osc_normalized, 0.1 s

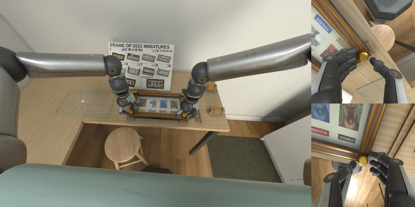R 472 -140 59, 0 -1 -100, 34 -94 1, 32, tips 0 -26 145, 23 24 147, 0 24 147, -23 24 146. L 485 184 60, 3 -3 -100, -73 68 -4, 32, tips 0 26 145, 23 -25 147, 0 -24 147, -23 -24 147. Base. Head 4 54. Camera 128 6 645, 58 4 -82, 7 -100 0

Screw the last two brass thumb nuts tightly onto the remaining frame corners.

[0.007, -0.007, -0.005, 0.000, -0.005, 0.331, 0.48, 0.000, 0.000, 0.000, 0.000, 0.000, 0.000, 0.000, 0.000, 0.000, 0.000, 0.000, 0.000, -0.015, 0.003, -0.003, 0.000, 0.001, 0.330, 0.50, 0.000, 0.000, 0.000, 0.000, 0.000, 0.000, 0.000, 0.000, 0.000, 0.000, 0.000, 0.000, 0.000, 0.000, 0.000, 0.000, 0.000]
